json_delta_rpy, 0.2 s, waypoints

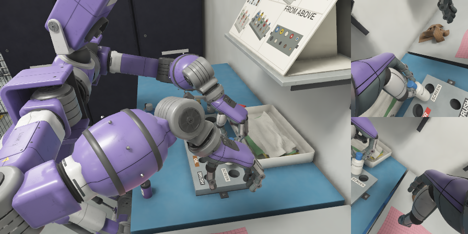R 460 -379 178, 0 0 -100, 100 4 0, 63, tips 15 8 124, 21 86 125, 4 85 125, -12 86 122. L 526 -183 138, 0 -1 -100, -85 53 0, 9, tips 14 -32 124, 24 -58 125, 6 -53 125, -10 -43 56. Base. Camera 326 -762 597, 6 85 -52, 99 -12 -8

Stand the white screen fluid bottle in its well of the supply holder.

{"right": {"position": {"x": 0.1, "y": 0.1, "z": 0.0}, "thumb": {"thumb_x": 0.1, "thumb_y": 0.1, "thumb_z": 0.0}, "index": {"index_x": 0.0, "index_y": 0.2, "index_z": 0.0}, "middle": {"middle_x": 0.0, "middle_y": 0.2, "middle_z": 0.0}, "ring": {"ring_x": 0.0, "ring_y": 0.5, "ring_z": 0.0}}, "left": {"position": {"x": 2.7, "y": -16.1, "z": -6.6}, "rotation": {"roll": 0.3, "pitch": -0.5, "yaw": -0.5}, "grip": 0.00, "thumb": {"thumb_x": 1.8, "thumb_y": -10.4, "thumb_z": -2.5}, "index": {"index_x": -2.0, "index_y": 8.4, "index_z": -3.0}, "middle": {"middle_x": 0.4, "middle_y": 1.9, "middle_z": -1.0}, "ring": {"ring_x": 0.0, "ring_y": -0.1, "ring_z": 0.0}}, "base": {"forward": -0.1, "left": 0.1, "turn_left": 0.0}}
